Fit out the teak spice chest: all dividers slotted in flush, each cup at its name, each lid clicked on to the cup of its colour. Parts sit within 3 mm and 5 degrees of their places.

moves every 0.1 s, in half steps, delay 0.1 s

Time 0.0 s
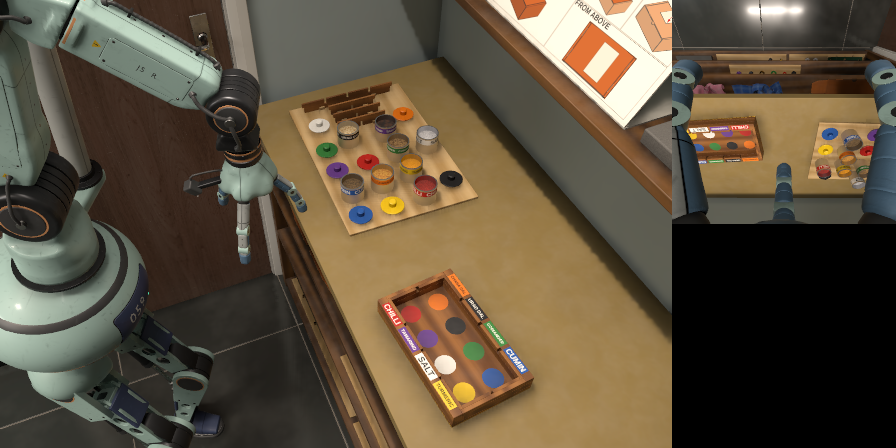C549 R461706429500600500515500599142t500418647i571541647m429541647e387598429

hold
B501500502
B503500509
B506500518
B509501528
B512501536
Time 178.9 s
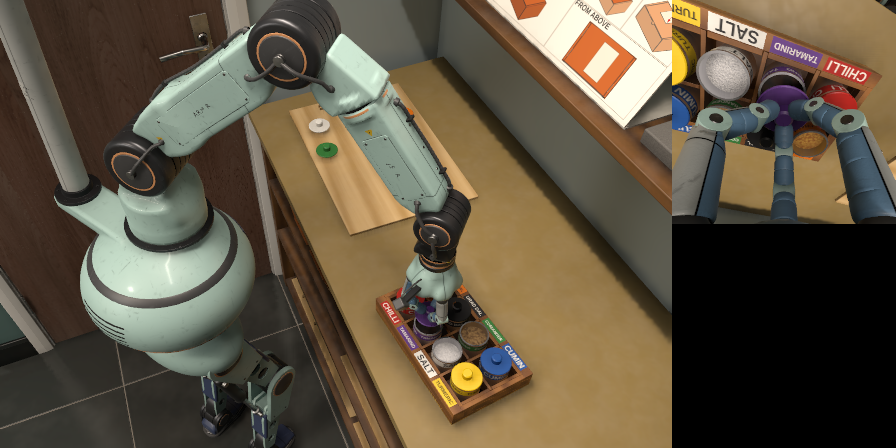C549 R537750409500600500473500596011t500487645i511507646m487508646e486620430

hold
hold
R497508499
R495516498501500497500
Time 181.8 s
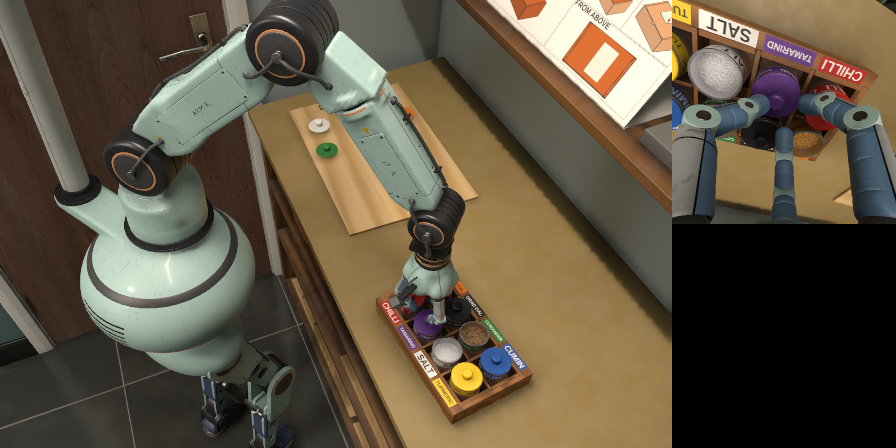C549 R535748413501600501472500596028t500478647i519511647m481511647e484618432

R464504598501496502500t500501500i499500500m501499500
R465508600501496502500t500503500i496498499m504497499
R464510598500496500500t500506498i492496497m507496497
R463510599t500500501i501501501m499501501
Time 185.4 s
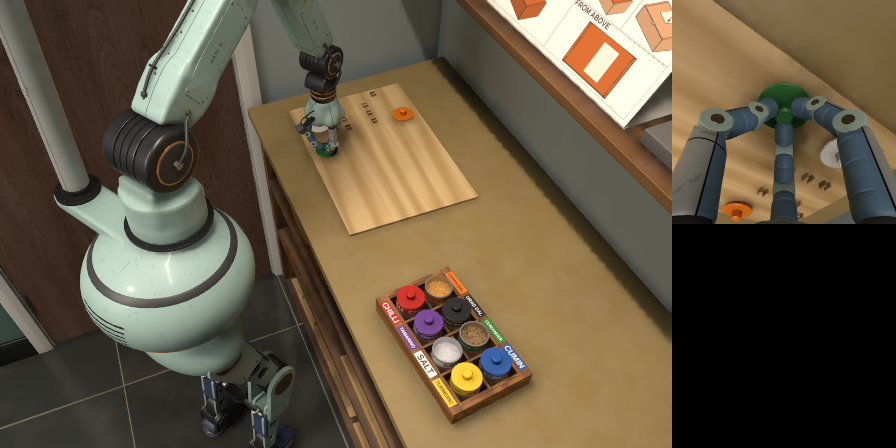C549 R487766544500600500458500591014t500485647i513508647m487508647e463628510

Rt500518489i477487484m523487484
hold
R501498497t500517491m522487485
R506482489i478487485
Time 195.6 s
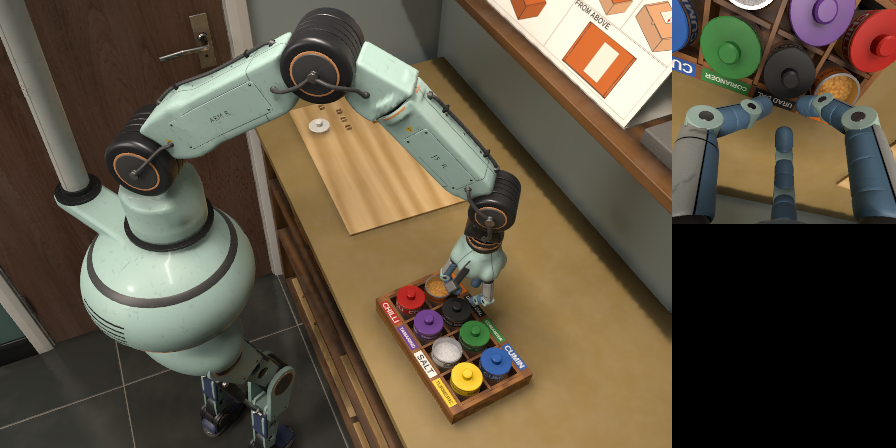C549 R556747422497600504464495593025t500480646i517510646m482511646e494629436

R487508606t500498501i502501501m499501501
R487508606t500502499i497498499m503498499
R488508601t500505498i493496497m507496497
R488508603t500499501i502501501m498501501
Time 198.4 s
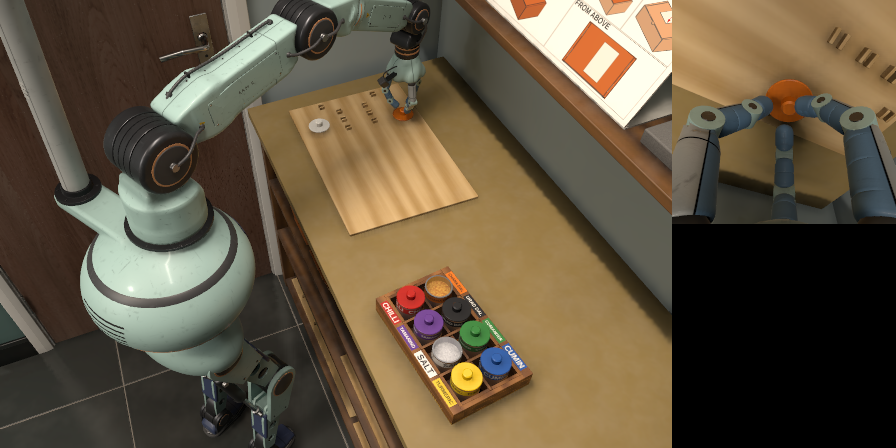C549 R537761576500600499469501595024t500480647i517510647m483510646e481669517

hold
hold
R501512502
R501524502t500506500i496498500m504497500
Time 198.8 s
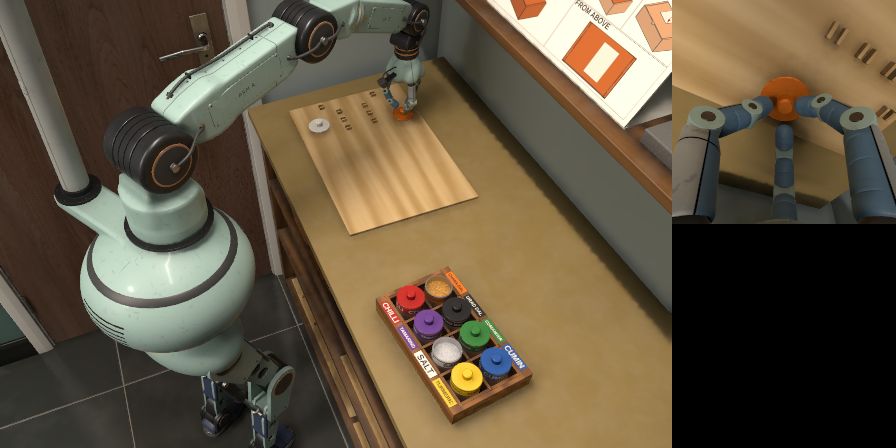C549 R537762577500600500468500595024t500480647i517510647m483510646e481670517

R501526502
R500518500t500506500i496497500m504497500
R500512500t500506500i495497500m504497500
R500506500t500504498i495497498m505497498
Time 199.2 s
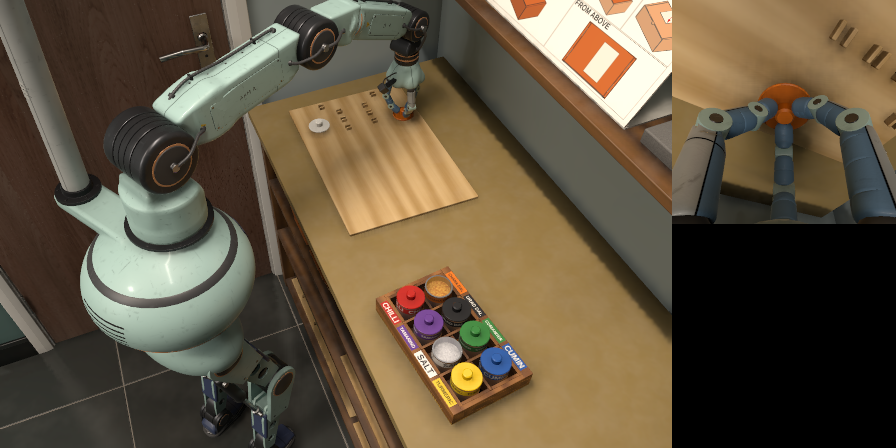C549 R537766577500600500468500595016t500485647i514508647m486508647e482674517

Rt500511494i486492492m514492492
Rt500517490i478487485m522488485
Rt500519489i477487484m523487484
hold
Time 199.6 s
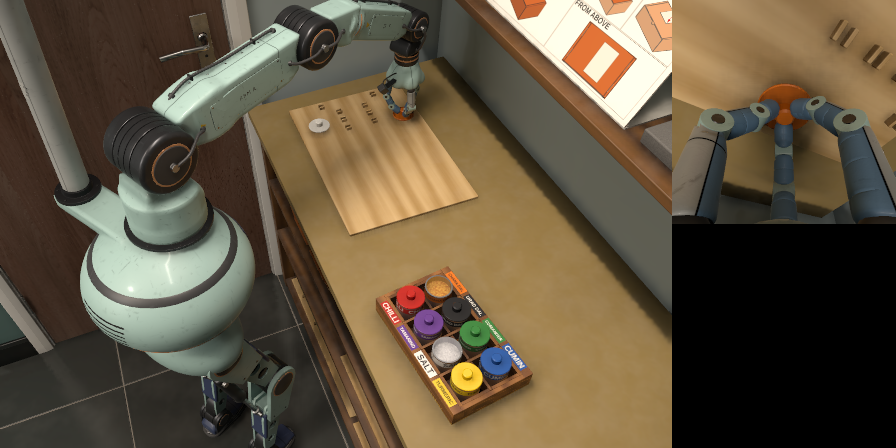C549 R537766577500600500468500595012t500487646i513508646m488507646e482674517

R499502498
R500486489
R501468473
R503464442500502500500
R505472413
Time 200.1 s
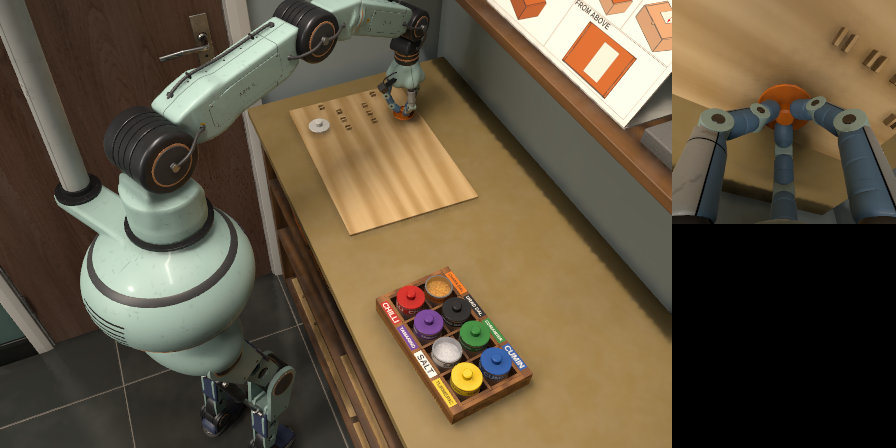C549 R537763574500600500468500595012t500487646i512508646m488507646e482668516

R505480395
R504486394
R503490392498502501500
R504490394
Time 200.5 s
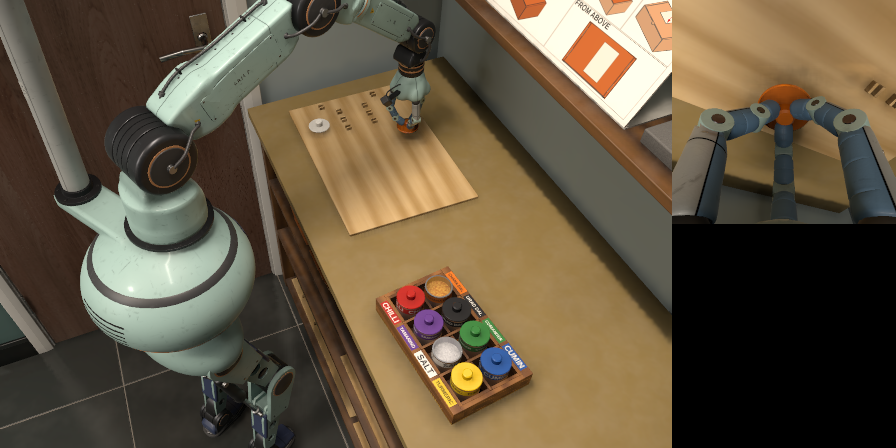C549 R538759553500600500469500595012t500487646i512508646m488507646e484648506

R506490393
R506490395498502501500
R504490394
R504490394
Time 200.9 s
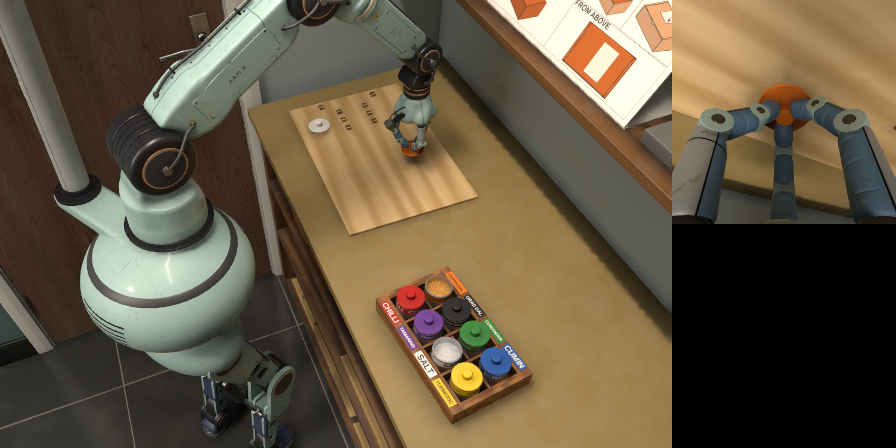C549 R539757529500600500471500596012t500487646i512508646m488507646e485636495

R504490394500502500500
R506490393
R506490395
R505490395498502501500
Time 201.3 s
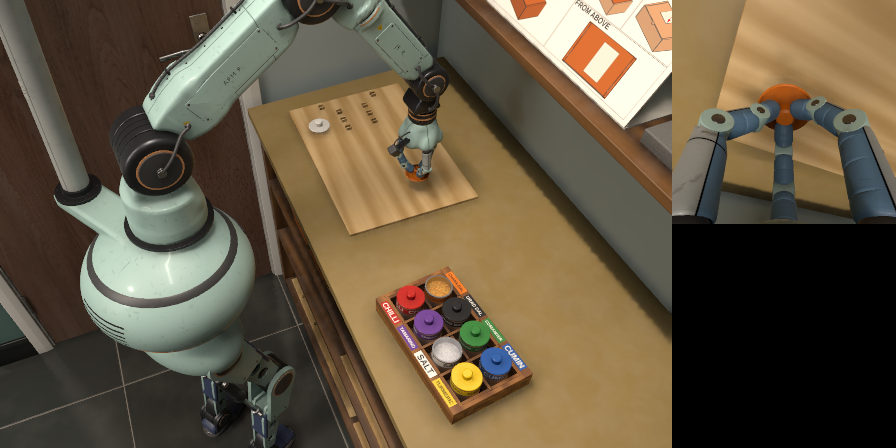C549 R540755506500600501472500596012t500487646i512508646m488507646e486628482

R505490395t500517490i478486484m523488484
R504490394
R505490395498502501500
R505490395
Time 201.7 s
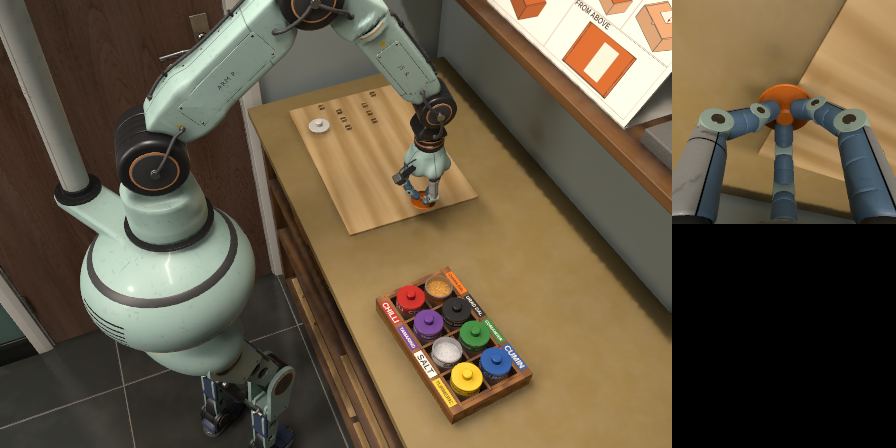C549 R541752482500600500472500596011t500487646i513507646m488507646e487623470

R506490393
R506490393
R505492395500502500500
R505492395
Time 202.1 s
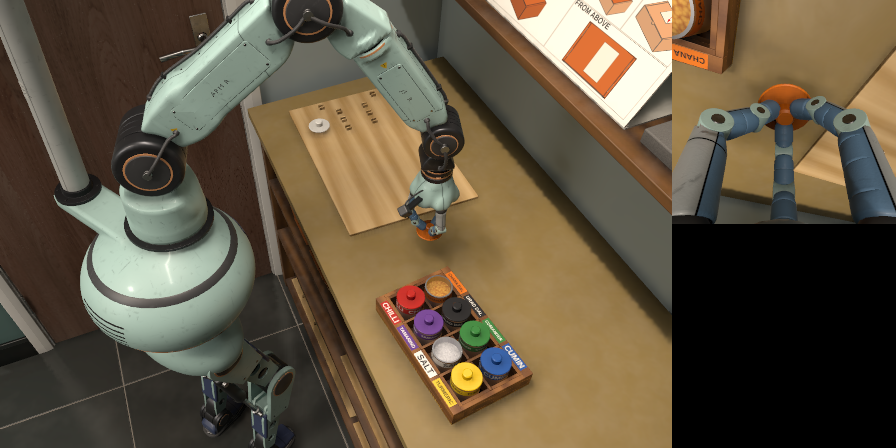C549 R542750459500600500473500596011t500487646i513507646m488507646e488620457

R505490395
R503494403498502501500
R503506427
R502516455
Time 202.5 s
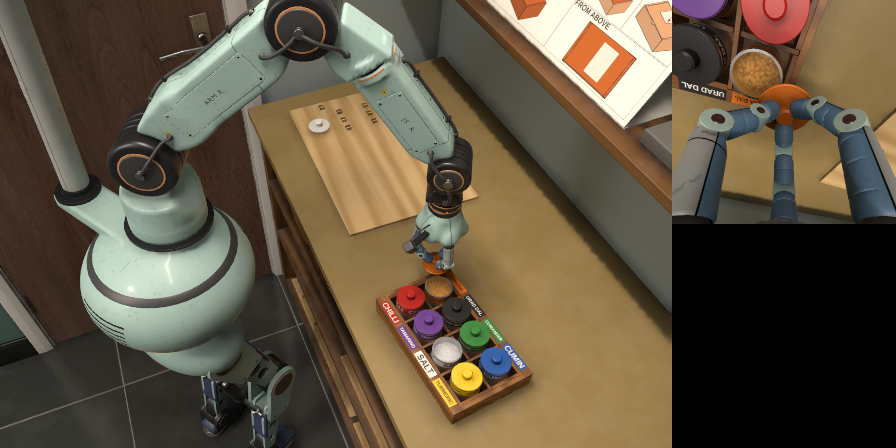C549 R543748436500600501475499597011t500487646i513507646m488507646e488620445

R501512478
hold
hold
hold
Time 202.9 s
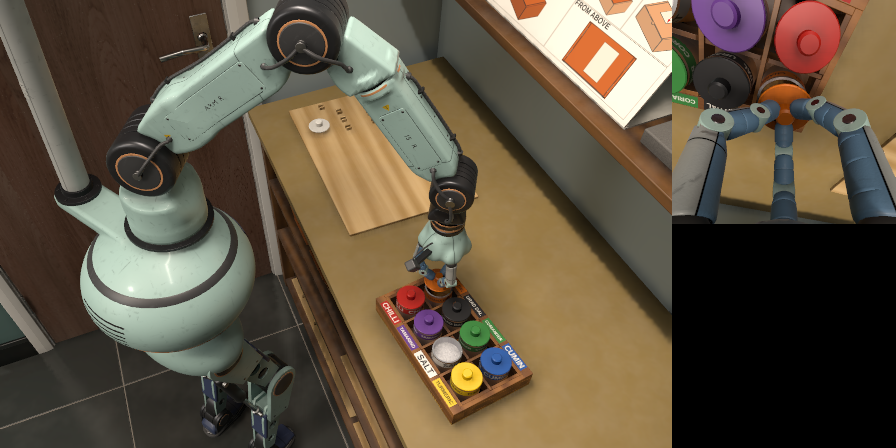C549 R544751430500600500475500597011t500487646i513507646m488507646e489622441

R500510500501500497500
R502518499503500497500
R501518497
R500514500
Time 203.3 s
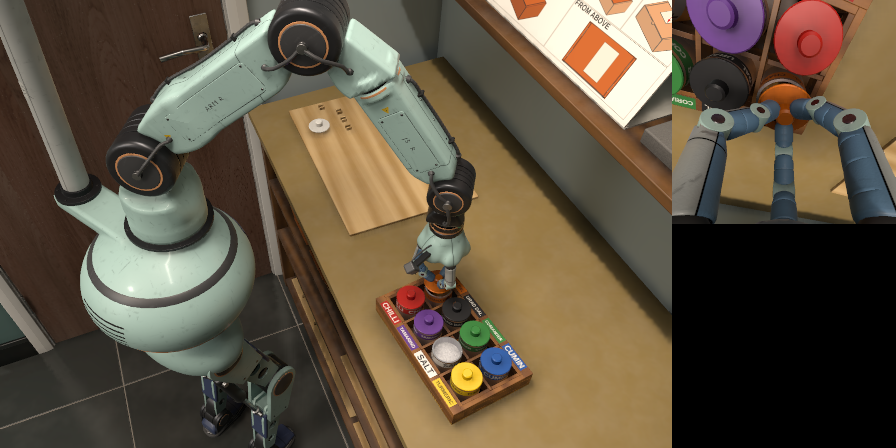C549 R544752430501600501475499597011t500487646i513507646m488507646e490623441

R500514500
R500516500
R500520500
R500522500
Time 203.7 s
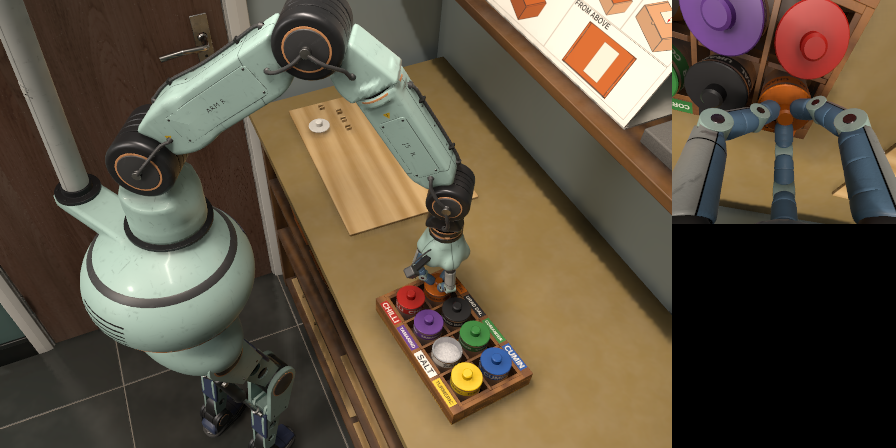C549 R544755430501600501475499597011t500487646i513507646m488507646e491624441

hold
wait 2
R500514500
R500506500t500513494i483490490m517490490
R500502500t500505498i494496497m506496497
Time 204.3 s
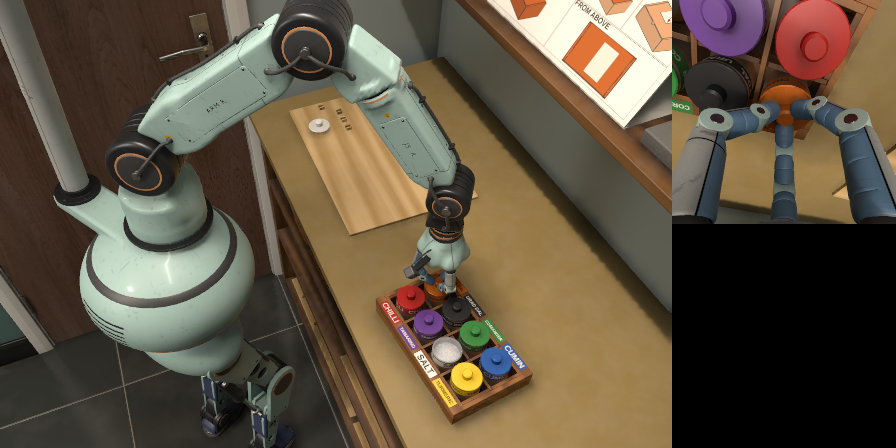C549 R544755430501600501475499597011t500488645i513508645m488507645e491624441

R500500500t500499500i501500500m499500500
R500498500t500497500i502501500m498502500
Rt500495500i504502500m496502500
Rt500489500i509505500m491505500
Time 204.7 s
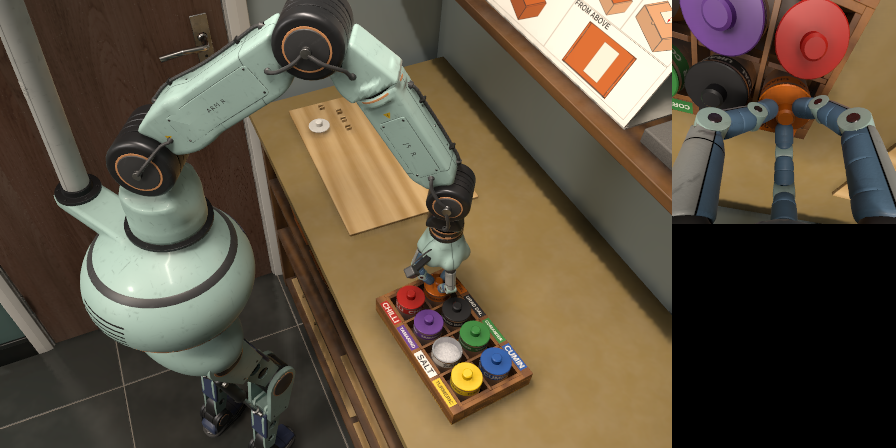C549 R544754430501600501475499597017t500485646i515509646m486509646e491624441

Rm492504500
Ri505503501
hold
R498496501t500499501
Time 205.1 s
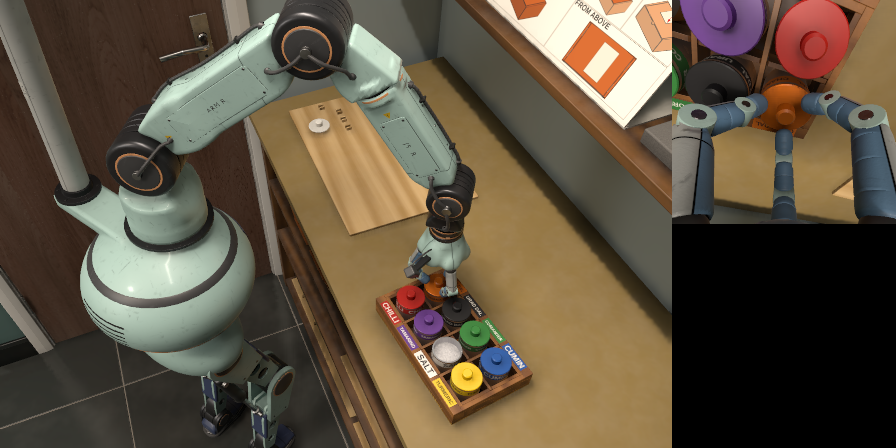C549 R544754430501600501475499597035t500475646i523513646m478513646e491624441

R497480503
R496466511t500504501i495497500m503498501
R484466538500496500500t500505500
R472478565500494500500t500505500i495497500m504498501
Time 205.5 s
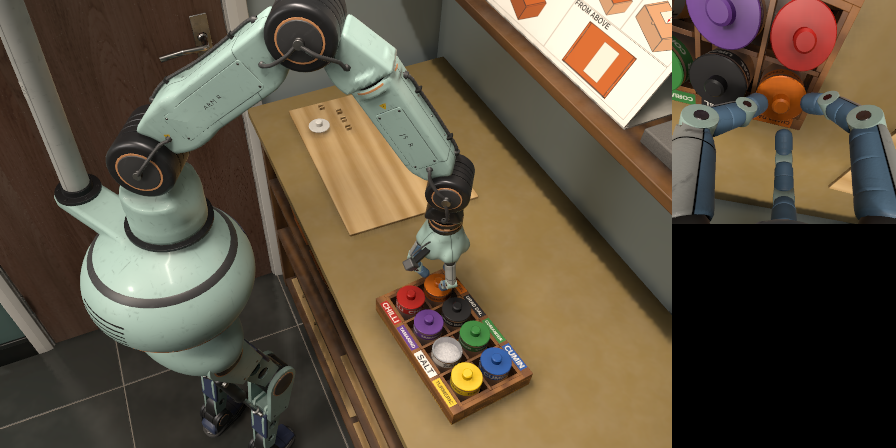C549 R543749432501600501475499597032t500476647i521512647m478512647e488621442

R462492584500494500500t500503499i497498499m503499499
R459504592501494502500t500506498i493496497m507496497
R458508595501494502500t500501500i499500500m502499500
R458508595500494500500i501501501
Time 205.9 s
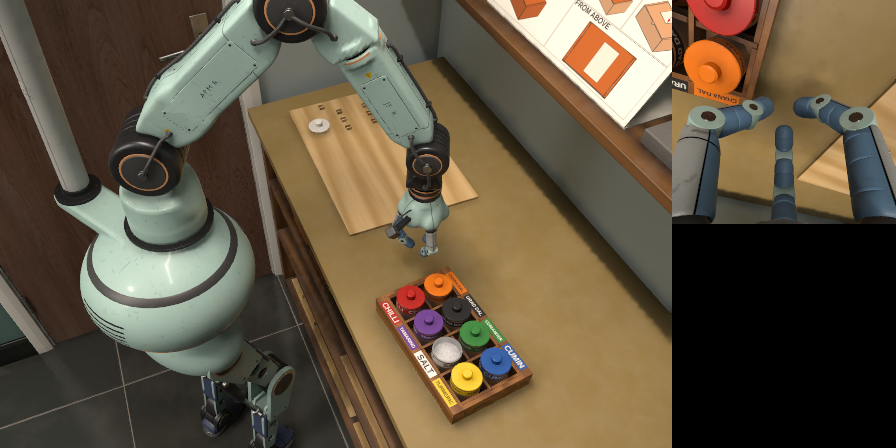C549 R535748450501600501470499595020t500482646i515509645m484509645e484616451

R458508595500494500500
R457510595501494502500t500499500
R458510595501494502500i501500500
R458508595501494502500
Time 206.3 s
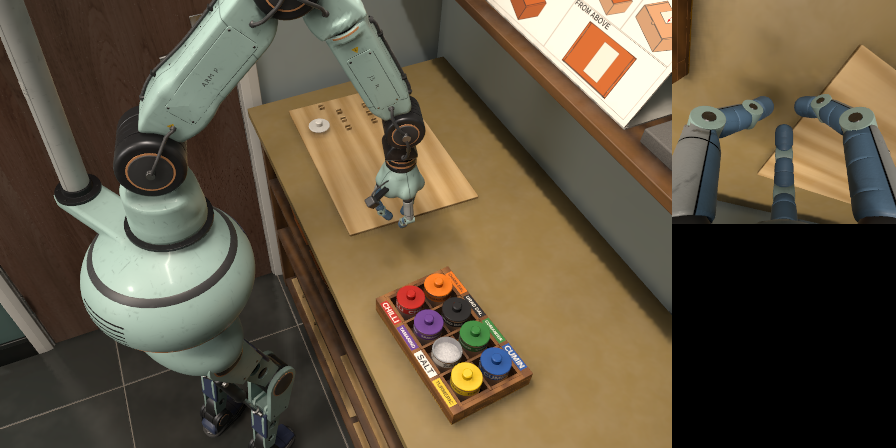C549 R525750471501600500466500594023t500481647i517510647m483510647e480614463

R458508593500494500500
R458508593502494499500
R458508595503494501500
R458508595501494502500
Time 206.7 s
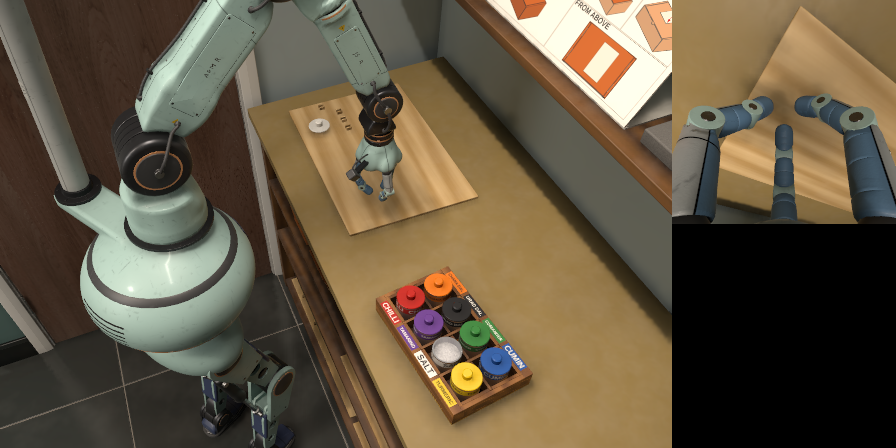C549 R516752492501600500461500592023t500480646i517510647m483510647e476614475

R458510595500494500500
R458510593500494500500
R457510595501492502500
R458508595503494501500
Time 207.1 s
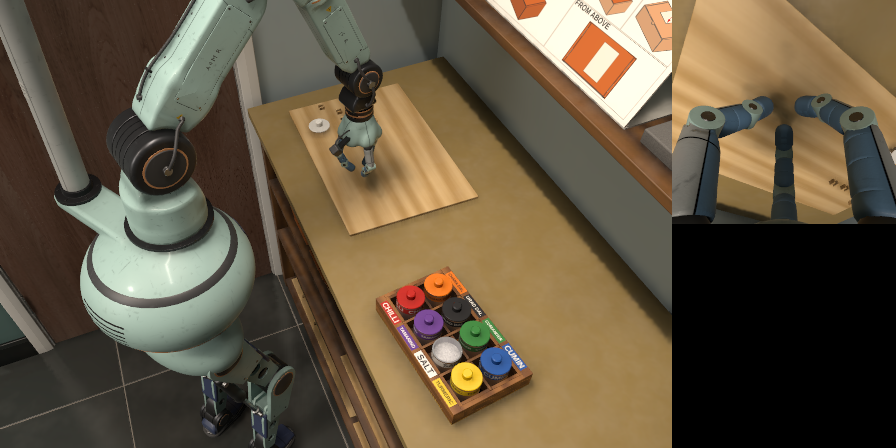C549 R506754513501600500457501590023t500480646i517510647m483510647e471616487

R457508595503494501500
R457508595500494500500
R457510595500494500500
R457510597501494502500
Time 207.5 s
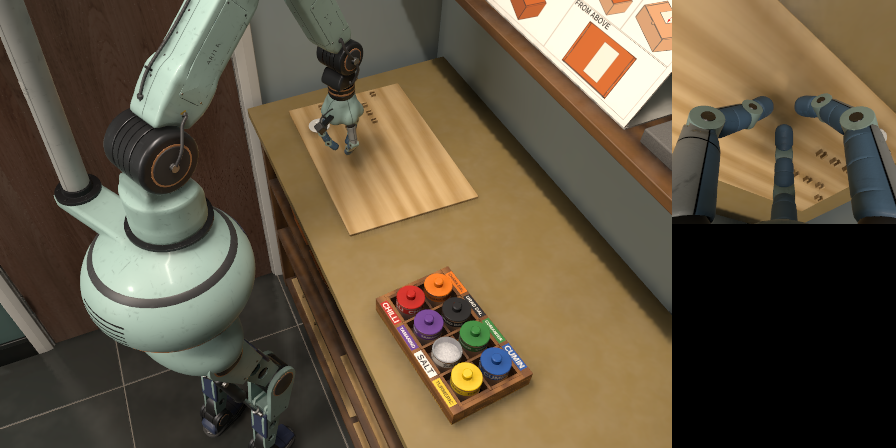C549 R497756534501600499453501588023t500480646i517510647m483510647e466619499

R458510595501494502500
R459508592502494499500
R459510590502494499500
R461512587501494502500
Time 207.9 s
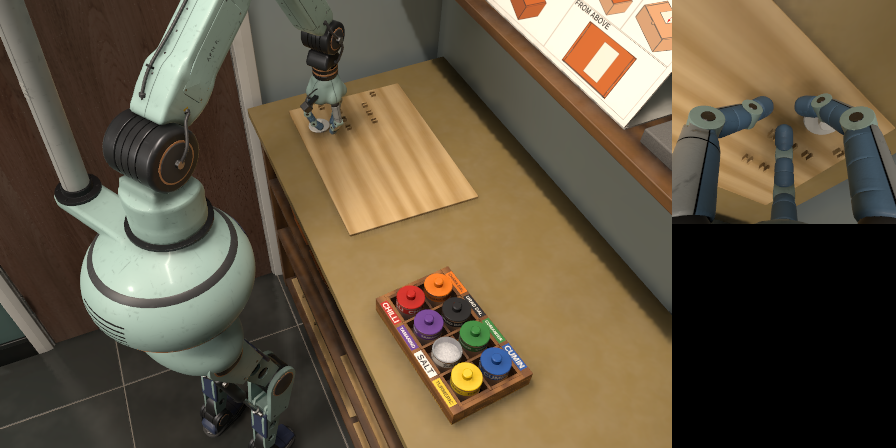C549 R487758555501600499449501586023t500480646i517510647m483510647e460625510

R472518565501494502500
R482522538
R492516517
hold
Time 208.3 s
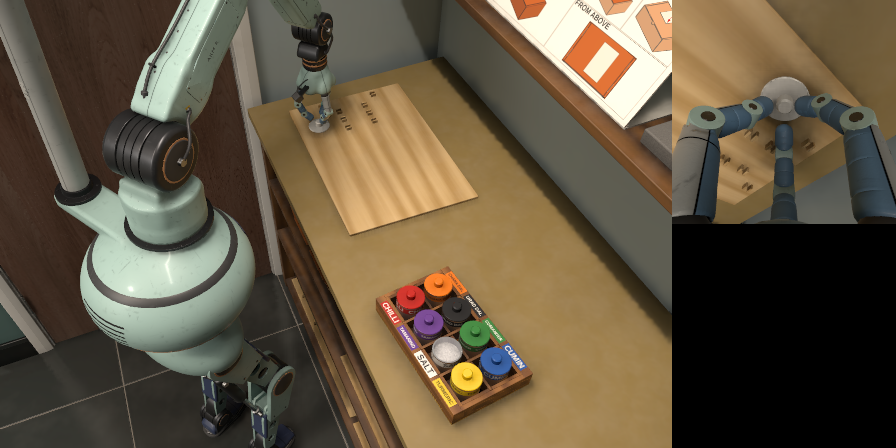C549 R482762567500600499446501584023t500480646i517510647m483510647e456632518

R500500500
hold
R500502500
R502512499502500499500
R502520499t500505500i496498500m505497500
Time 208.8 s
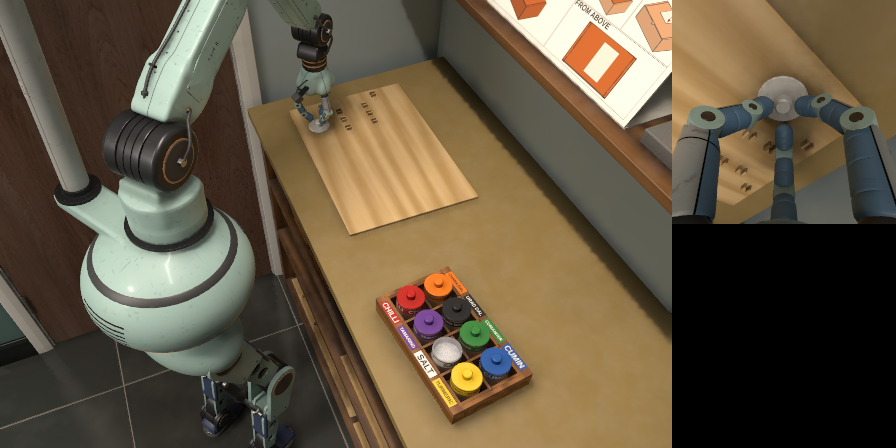C549 R482762567500600500446500584023t500480646i517510647m483510647e456633518

R502522499
R502520499t500505500i496498500m505497499
R500512500t500505500i496497500m505497499
R500504500t500504498i494497497m506497497
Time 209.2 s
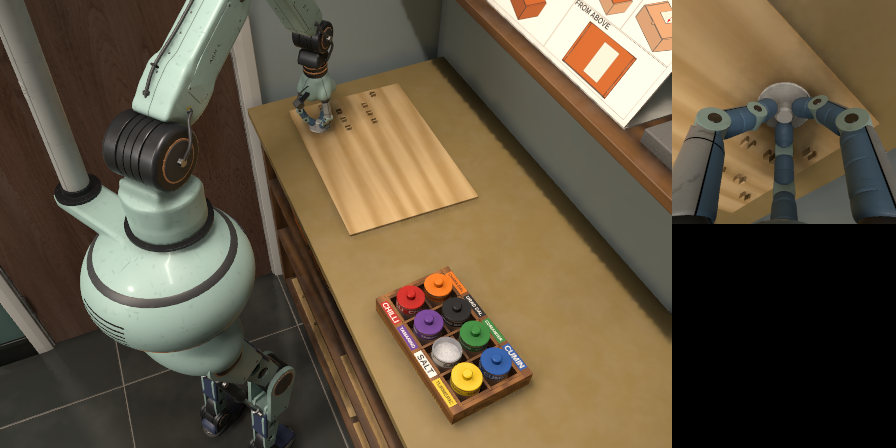C549 R482766567500600500446500584016t500485647i514508647m487508647e457636520

Rt500511494i485492491m515492491
Rt500517489i478487484m523487484
Rt500518490i477487484m523487484
hold
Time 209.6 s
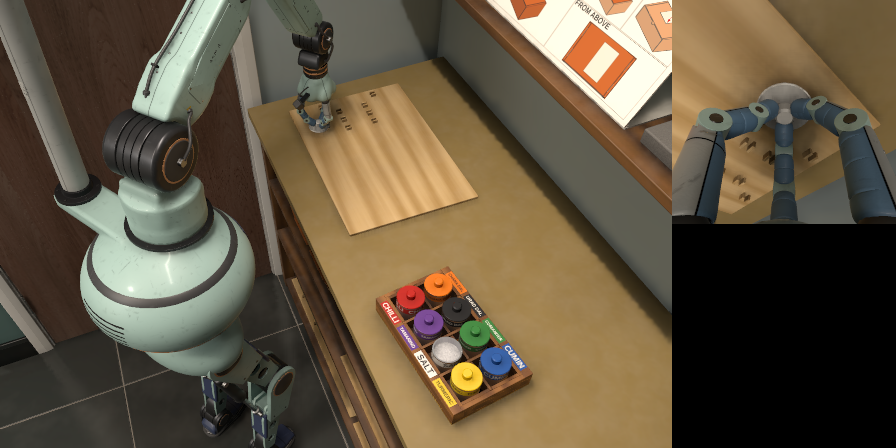C549 R482767567500600500446500584012t500486646i513507646m488507646e457636520

R499498498
R503480492i478487485
R508458479
R519452448
R529460417
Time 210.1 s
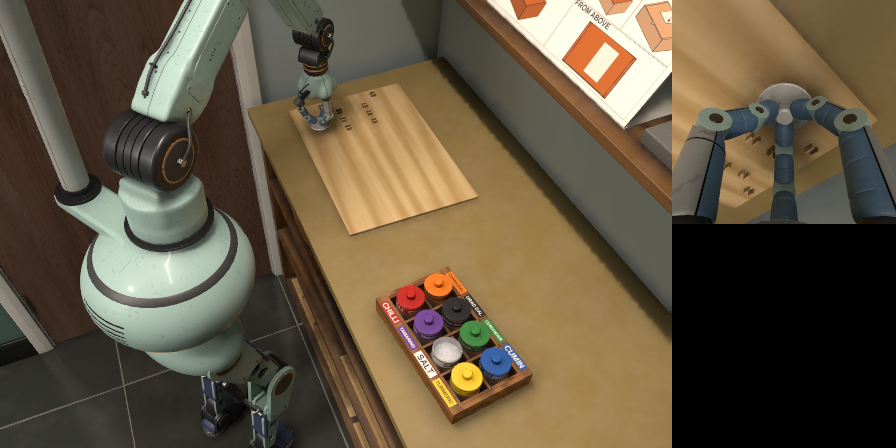C549 R483762565500600501446500584012t500486646i513507646m489507646e457632517

R536472403500502500500
R537484399
R536490397
R535492395
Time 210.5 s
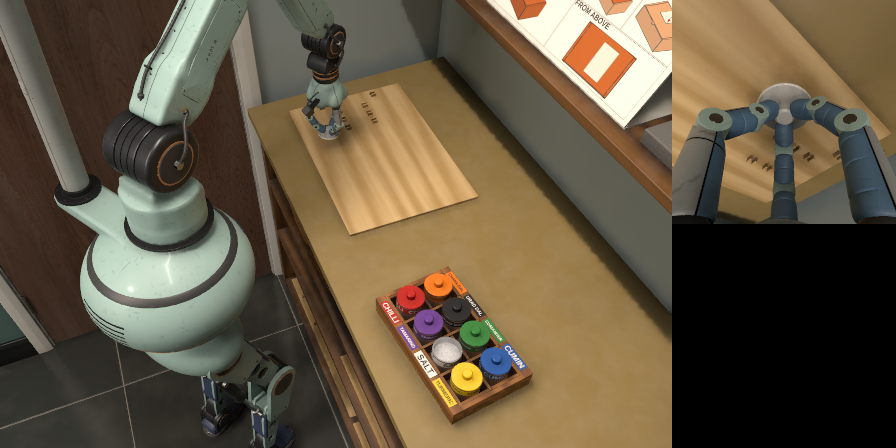C549 R490756545500600501447499585012t500486646i513507646m489507646e461622505

R537492394498502501500
R538490398
R538492396
R536492397
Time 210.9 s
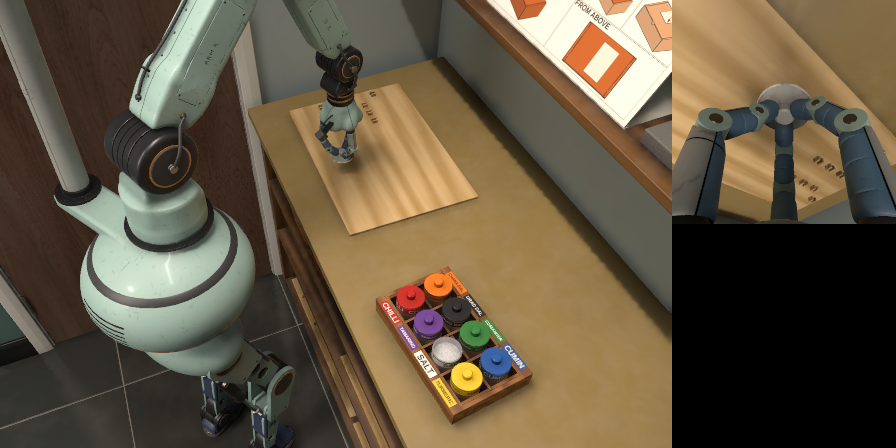C549 R498754522500600501447499585012t500486646i513507646m489507646e466616493

R536492397497502499500
R536492397
R538490396
R538490396500502500500
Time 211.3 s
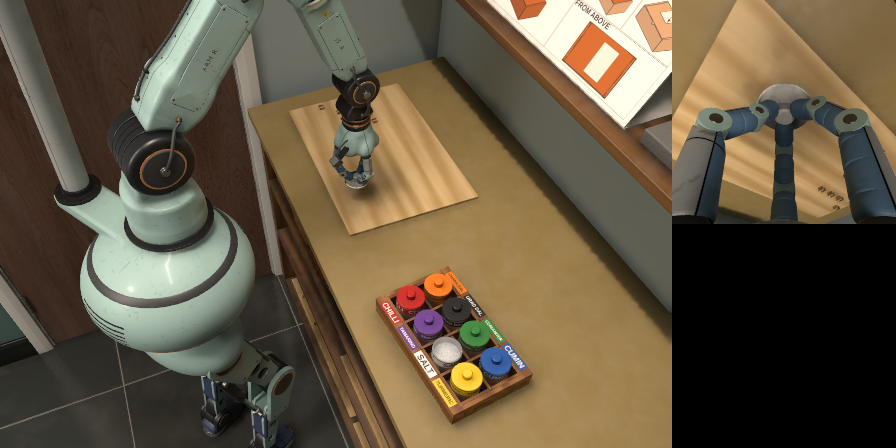C549 R506752499500600501448499585012t500486646i513507646m489507646e471612481

R537492394
R538492396497502499500
R537492399497502499500
R538492396
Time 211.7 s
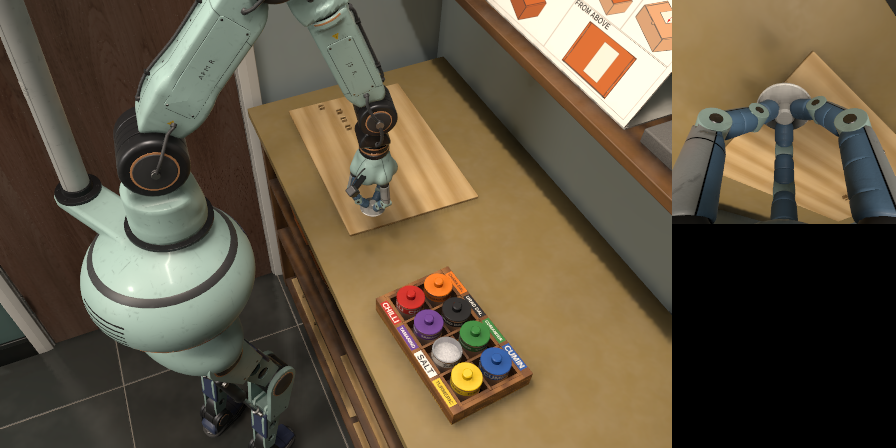C549 R515750476500600501449499586012t500486646i513507646m489507646e475611468

R538492396
R538492396498502501500
R536492397
R537492399
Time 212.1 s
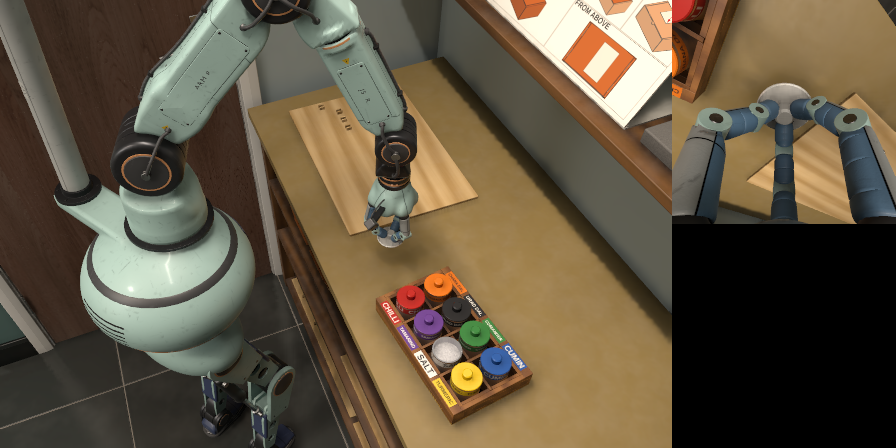C549 R523748453500600501450499587012t500486646i513507646m489507646e479611454

R538492396
R538492396497502499500
R536492397
R537492399
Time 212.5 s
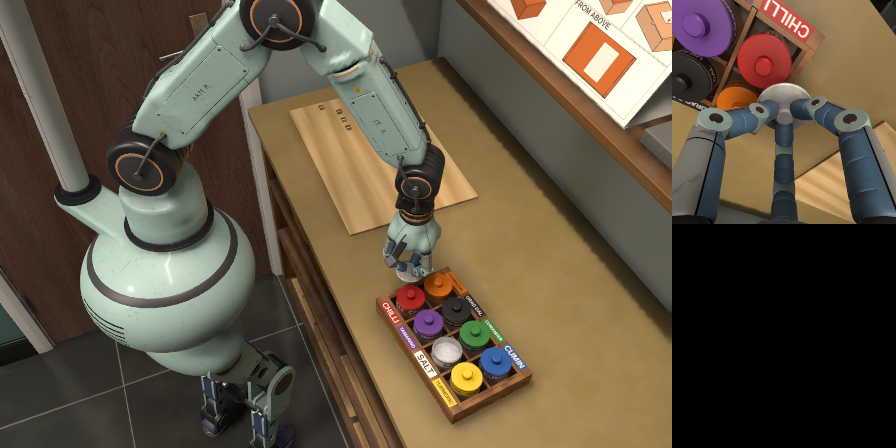C549 R531746430500600501451499587012t500486646i513507646m489507646e482614442

R538490396499502498500t500517490i478486485m522487486
R536494397
R536502402
R532512414498502501500
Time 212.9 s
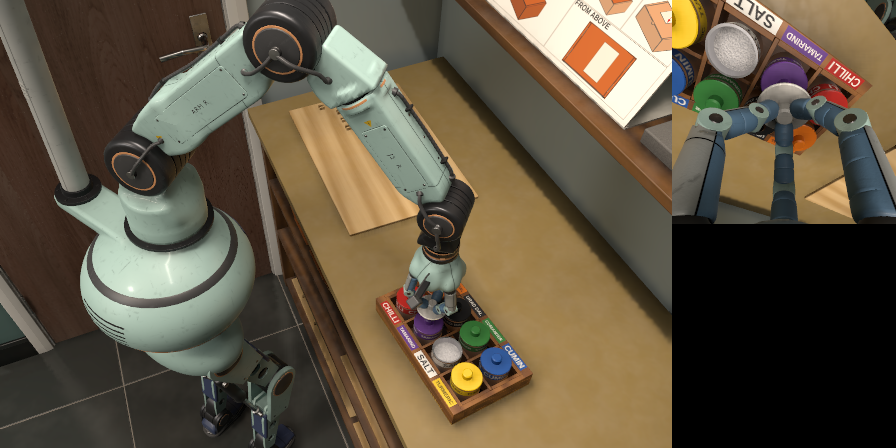C549 R539745408500600501452499588012t500486646i513507646m489507646e484619430

R520528446
R508536474
R504524494
R500508500
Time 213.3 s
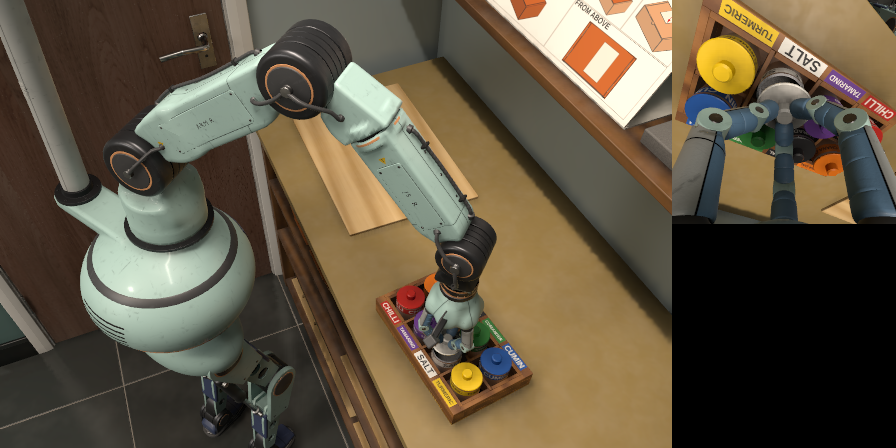C549 R544750395499600500452499588012t500486646i513507646m489507646e489627422

hold
hold
R503506503
R503512503
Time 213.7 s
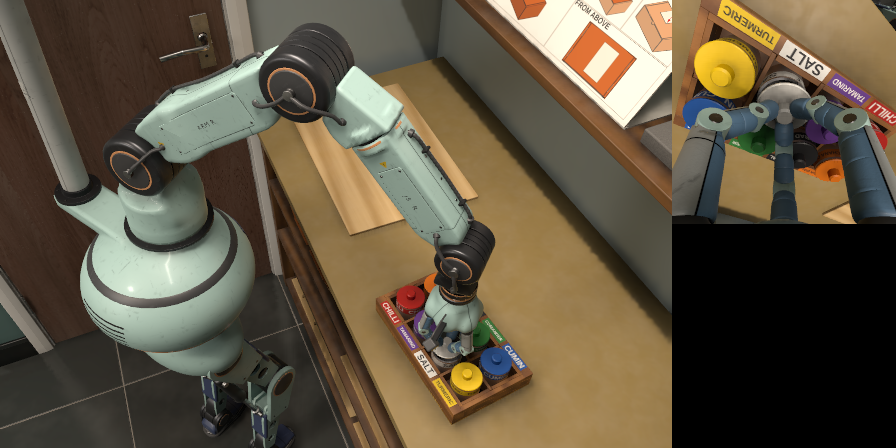C549 R544751395500600500452500588012t500486646i513507646m489507646e489627422

R502514504
R501514502
R500514500
R500516500
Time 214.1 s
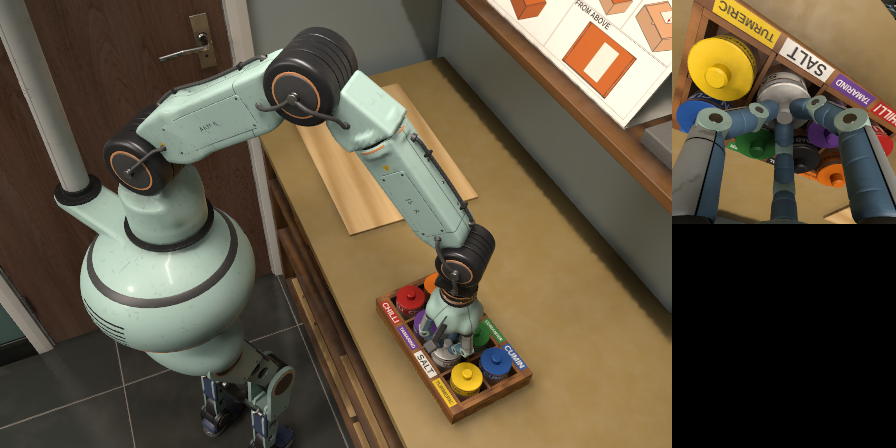C549 R544754395500600500452500588012t500486646i513507646m489507646e490629422

R500516500
R500520500500500500500
Ri477488485m522487484
hold
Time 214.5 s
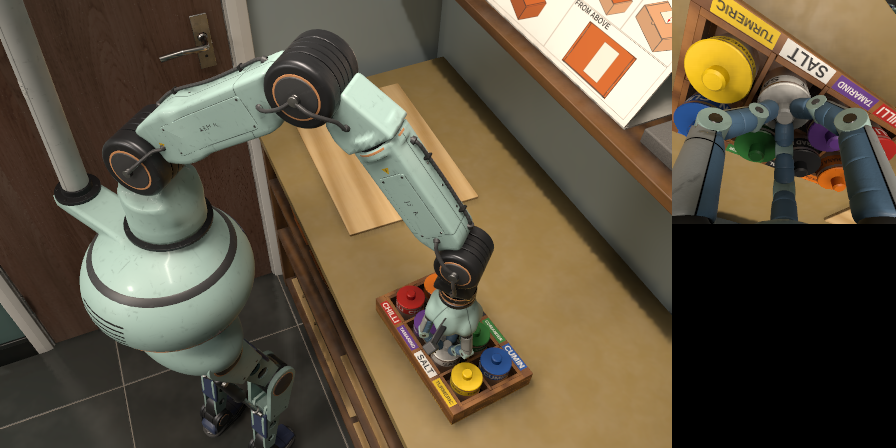C549 R544755395500600500452500588012t500486645i513507646m489507646e491630421

hold
R500510500
R500502500t500513494i482490490m517490490
R500498500t500504498i494496497m506496497
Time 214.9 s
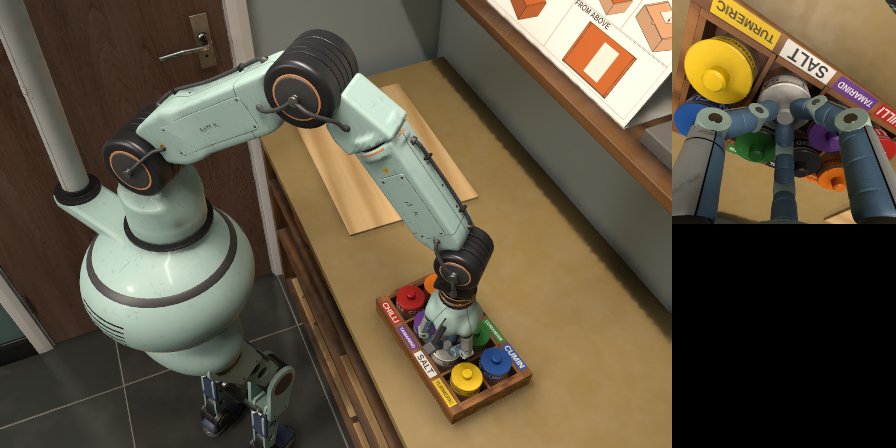C549 R544755395500600500452500588011t500486645i513507645m489507645e491630422

R500496500t500499500i501500500m499500500
R500496500t500497500i502502500m498502500
R500494500t500496499i504503499m496502499
Rt500490500i508505500m490506500
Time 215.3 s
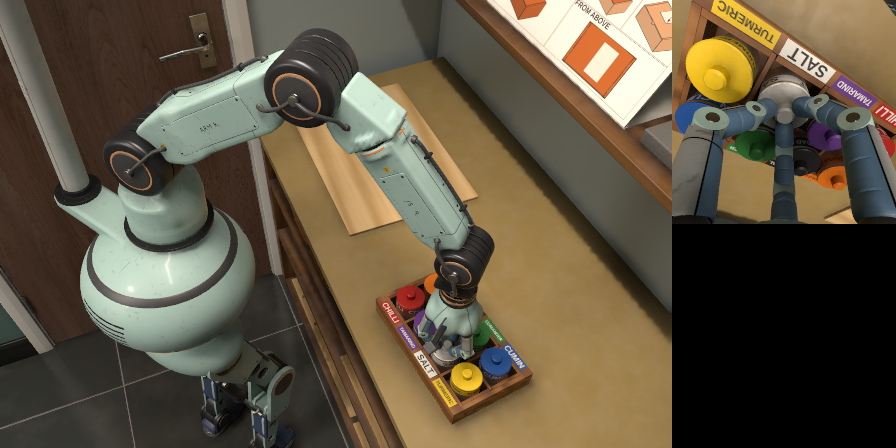C549 R544754395500600500452500588017t500483646i515508646m487508646e490629422

Ri507504501
Ri504503501m494503501
hold
R500498500t500494500i506504500m494503500
R496480502t500482500i516509500m484509500
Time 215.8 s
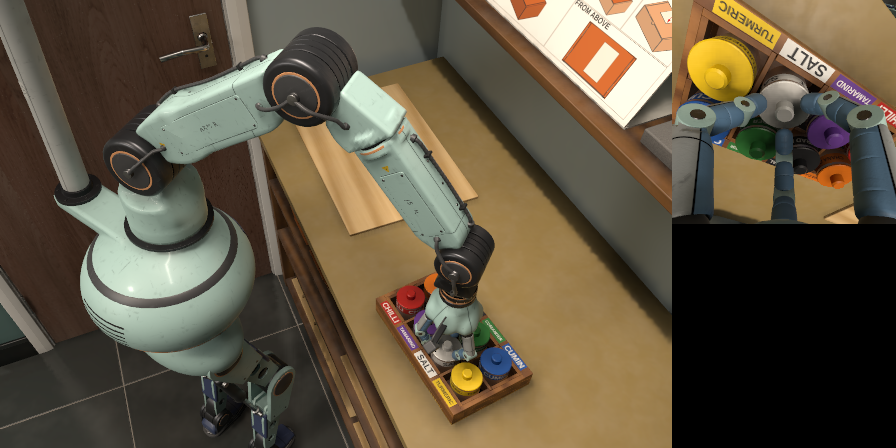C549 R544753395500600500452500588035t500474646i522513646m478513646e490629422

R489458505t500474500i523513500m477513500
R463446516t500480500
R436444528
R419450533
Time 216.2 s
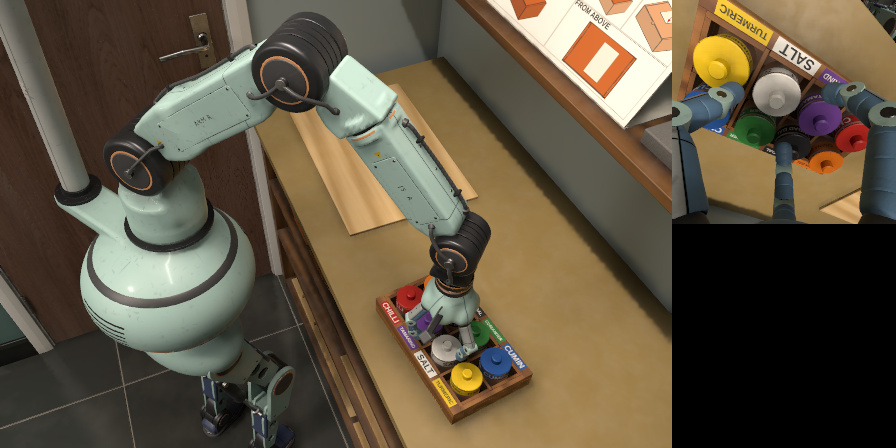C549 R541746397500600500452500588082t500450646i542524647m458524647e485622424

R411458537
R411462537
R412462538
R412464538
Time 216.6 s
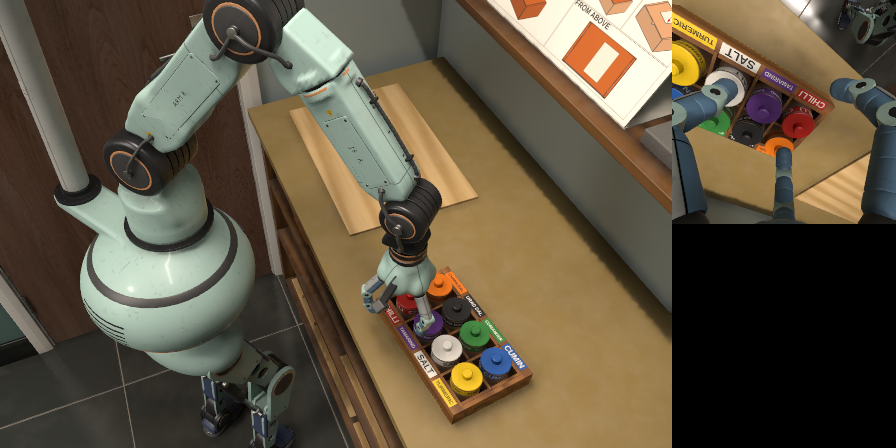C549 R522736404501600500452501588089t500447646i546526647m454526646e472608431

R419470533
R441486524
R463504516
R484508507
